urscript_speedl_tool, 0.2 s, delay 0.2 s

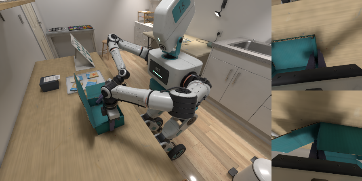R -258 568 612, -70 62 -35, 45 0 -89, 3. L -137 585 415, -9 100 -4, 45 0 -89, 9. Base. Camera 1404, 0 61 79, 100 0 0

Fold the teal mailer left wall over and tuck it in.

speedl(in_tool([0.000, 0.001, 0.003, 0.00, 0.00, 0.00]), a=5) # right
rq_move(216) # right
speedl(in_tool([-0.002, 0.000, 0.000, 0.00, 0.00, 0.00]), a=5) # left
rq_move(242) # left
set_base([0.000, 0.000, 0.00])
